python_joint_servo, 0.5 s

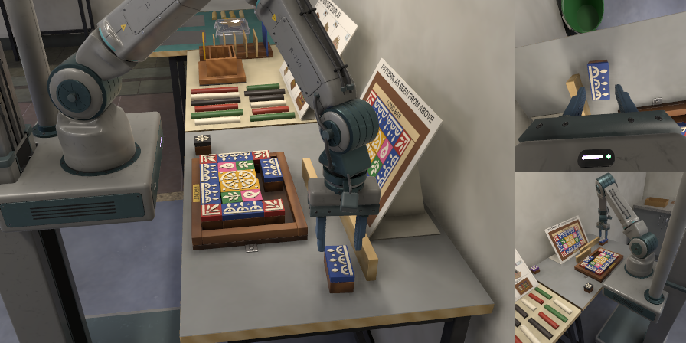R joints 12 46 -31 98 31 45 37, 504 -297 77, 0 0 -100, -100 9 0, 53. Torso joints 531. Base. Camera 308 -972 640, 7 85 -52, 99 -10 -3
arm.servo_j([0.204, 0.795, -0.543, 1.715, 0.545, 0.793, 0.647])
arm.gripper.move(0.053)
torso.move(0.531)
base.move(0.000, 0.000, 0.000)

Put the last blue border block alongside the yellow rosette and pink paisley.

arm.servo_j([0.217, 0.825, -0.529, 1.708, 0.561, 0.765, 0.641])
